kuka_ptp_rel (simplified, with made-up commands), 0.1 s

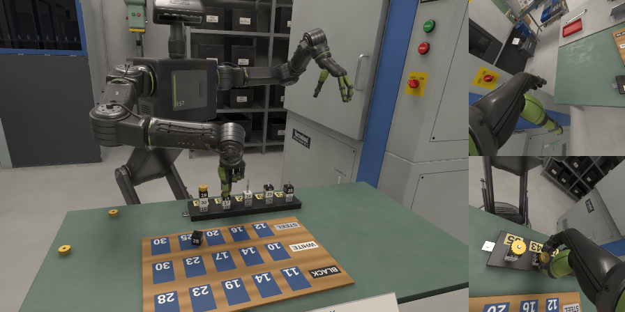R joints 74 36 -83 84 115 -84 -89, 433 -123 81, 0 0 -100, -68 73 0, 21, tips 15 28 124, 24 65 126, 6 65 125, -10 40 66, -21 39 60. L joints 93 65 -62 104 76 -90 35, 502 330 335, 0 0 -100, -100 0 0, 96, tips 15 12 123, 21 -106 124, 4 -106 125, -13 -107 122, -28 -104 102. Torso joints 352. Base. Camera 994 -674 480, -65 68 -34, 71 70 3

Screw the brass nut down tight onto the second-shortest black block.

R: PTP_REL {A1 0.10, A2 -0.50, A3 -0.04, A4 -0.50, A5 -0.05, A6 -0.89, A7 -1.05}
R: GRIP(5.6)
R: SET_thumb({thumb_x 1.0, thumb_y 6.4, thumb_z -1.9})
R: SET_index({index_x -0.5, index_y -3.1, index_z -1.0})
R: SET_middle({middle_x 0.0, middle_y -2.8, middle_z -1.4})
R: SET_ring({ring_x 0.1, ring_y 0.2, ring_z -1.3})
R: SET_little({little_x 0.2, little_y 0.0, little_z -1.8})
